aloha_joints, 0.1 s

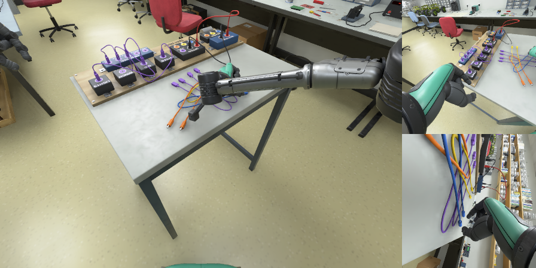R joints 104 17 -116 83 30 -80 47, 664 -124 32, 31 -76 -57, 94 35 5, 13, tips 15 27 124, 15 66 126, 6 43 74, -10 40 66, -22 39 60. L joints 89 87 -62 97 109 -65 17, 523 384 212, 0 -46 -89, -100 1 -1, 13, tips 15 -27 124, 15 -66 125, 6 -43 74, -10 -40 66, -21 -39 59. Torso joints 199. Base. Head 0 40. Camera 161 0 401, 64 0 -77, 0 -100 0
[1.558, 1.519, -1.074, 1.685, 1.898, -1.141, 0.297, 0.13, 0.015, -0.027, 0.124, 0.015, -0.066, 0.125, 0.006, -0.043, 0.074, -0.010, -0.040, 0.066, -0.021, -0.039, 0.059, 1.823, 0.289, -2.026, 1.451, 0.532, -1.400, 0.821, 0.13, 0.015, 0.027, 0.124, 0.015, 0.066, 0.126, 0.006, 0.043, 0.074, -0.010, 0.040, 0.066, -0.022, 0.039, 0.060, 0.199, 0.000, 0.000, 0.000, 0.000, 0.697]

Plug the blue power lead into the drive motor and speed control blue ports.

[1.558, 1.518, -1.074, 1.685, 1.897, -1.141, 0.297, 0.13, 0.015, -0.027, 0.124, 0.015, -0.066, 0.125, 0.007, -0.043, 0.073, -0.010, -0.040, 0.066, -0.021, -0.040, 0.059, 1.809, 0.302, -2.032, 1.438, 0.519, -1.384, 0.826, 0.05, 0.016, 0.031, 0.124, 0.016, 0.061, 0.125, 0.006, 0.043, 0.074, -0.010, 0.040, 0.066, -0.021, 0.039, 0.060, 0.199, 0.000, 0.000, 0.000, 0.003, 0.695]
